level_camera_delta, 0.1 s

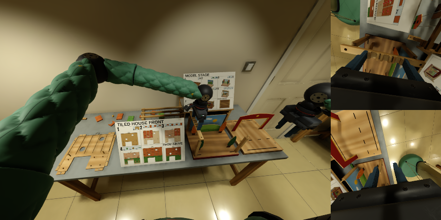R 577 433 344, 0 100 0, 9 0 -100, 40. L 189 506 474, 0 100 0, -9 0 100, 97. Base. Camera 725, 0 65 76, 100 0 0

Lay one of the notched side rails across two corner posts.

R500500500500500500500 L500500500500500500490
